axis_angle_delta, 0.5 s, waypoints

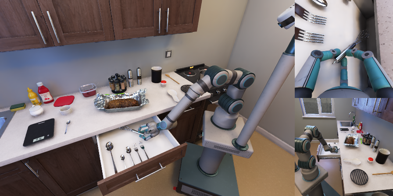R 612 207 25, 81 6 -59, 36 -84 40, 20, tips 0 -23 178, 14 8 176, -17 11 178. Camera 284 880 865, 30 -78 -55, -94 -35 -2

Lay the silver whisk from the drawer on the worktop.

position: -5.3 2.0 -0.1; rotation: -0.01 -0.03 -1.00 2.1; gripper: 0.5; thumb: 0.0 0.3 -0.1; index: 0.0 0.0 0.0; middle: 0.2 -0.5 -0.2
